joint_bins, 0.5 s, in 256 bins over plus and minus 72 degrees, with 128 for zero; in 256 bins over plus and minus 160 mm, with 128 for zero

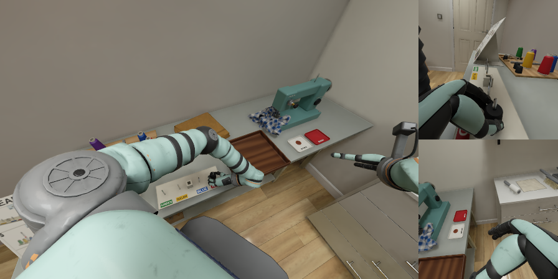R joints 74 72 -67 132 -158 94 -46, 470 -169 339, 45 59 -67, 49 -79 -36, 81, tips 13 -10 103, 18 89 104, 3 90 105. L joints 70 11 -116 63 -137 130 22, 356 208 37, 28 73 -62, 93 -36 0, 24, tips 14 -21 105, 18 -56 105, 3 -58 105. Torso joints 334. Base. Head 32 47. Camera 83 41 682, 55 36 -76, 53 -85 -2

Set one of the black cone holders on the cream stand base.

128 128 128 128 128 128 128 255 128 128 128 128 128 128 128 128 128 135 136 131 146 131 133 133 121 128 138 129 128 118 128 128 119 128 128 128 128 128 128 128
